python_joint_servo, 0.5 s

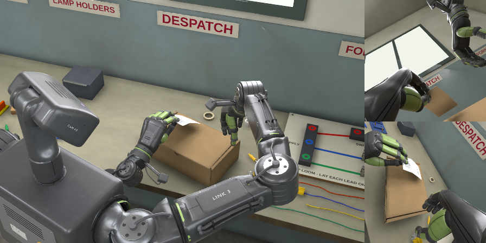R joints 102 37 -97 81 103 -63 -6, 562 -137 165, -11 -11 -99, 65 75 -15, 44, tips 15 17 125, 21 76 125, 4 76 125, -12 77 122, -27 79 109. L joints 14 11 -44 110 -84 -47 81, 529 45 158, 97 3 -23, -23 0 -97, 0, tips 16 -42 123, 21 -54 125, 4 -54 125, -12 -50 121, -28 -52 109. Torso joints 353. Base. Camera -381 -629 1114, 62 44 -64, 57 -82 0
right.servo_j([1.784, 0.638, -1.701, 1.415, 1.796, -1.107, -0.097])
right.gripper.move(0.044)
right.move_thumb(0.015, 0.017, 0.125)
right.move_index(0.021, 0.076, 0.125)
right.move_middle(0.004, 0.076, 0.125)
right.move_ring(-0.012, 0.077, 0.122)
right.move_little(-0.027, 0.079, 0.109)
left.servo_j([0.244, 0.185, -0.774, 1.928, -1.458, -0.821, 1.407])
left.gripper.move(0.000)
left.move_thumb(0.016, -0.042, 0.123)
left.move_index(0.021, -0.054, 0.125)
left.move_middle(0.004, -0.054, 0.125)
left.move_ring(-0.012, -0.050, 0.121)
left.move_little(-0.028, -0.052, 0.109)
torso.move(0.353)
base.move(0.000, 0.000, 0.000)

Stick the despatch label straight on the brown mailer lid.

right.move_thumb(0.015, 0.017, 0.124)
right.move_index(0.021, 0.077, 0.125)
left.servo_j([0.320, 0.104, -0.875, 1.956, -1.085, -1.004, 1.085])
left.gripper.move(0.001)
left.move_thumb(0.017, -0.050, 0.121)
left.move_index(0.020, -0.047, 0.122)
left.move_middle(0.004, -0.050, 0.123)
